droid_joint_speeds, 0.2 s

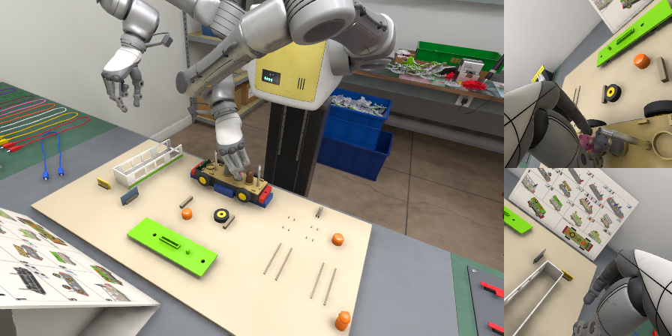R joints 113 101 -111 132 -109 54 -118, 470 -325 185, 0 0 -100, 100 0 0, 14, tips 15 30 134, 16 72 135, 7 47 80, -11 43 71. L joints 111 16 -106 103 -93 96 -47, 452 20 78, -12 33 -94, -83 -55 -8, 14, tips 15 -30 134, 16 -72 135, 7 -48 78, -11 -44 71. Torso joints 650. Base. Camera 943 293 505, -73 -35 -59, -47 88 6

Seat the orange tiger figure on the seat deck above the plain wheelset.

[0.00, 0.00, 0.00, 0.00, 0.00, 0.00, 0.00, 0.87, 0.000, 0.000, 0.000, 0.000, 0.000, 0.000, 0.000, 0.000, 0.000, 0.000, 0.000, 0.000, 0.09, 0.06, 0.07, 0.04, 0.08, 0.05, -0.05, 0.86, 0.000, 0.000, 0.000, 0.000, 0.000, 0.000, 0.000, 0.001, 0.005, 0.000, 0.000, 0.000, 0.000, 0.000, 0.000, 0.00]
